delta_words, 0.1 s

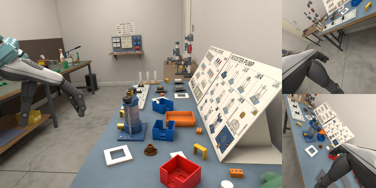R -211 164 380, 0 100 0, 92 0 40, 96, tips 15 -12 123, 21 106 124, 4 106 125. L -576 224 963, -16 99 -2, -70 -13 -70, 96, tips 15 12 123, 21 -106 124, 4 -106 125. Base. Camera 382, -2 31 95, 100 7 0

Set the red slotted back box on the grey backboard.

R right 0 L right 21 up 56 away 9 tipaway 1 cw 1 tipright 4
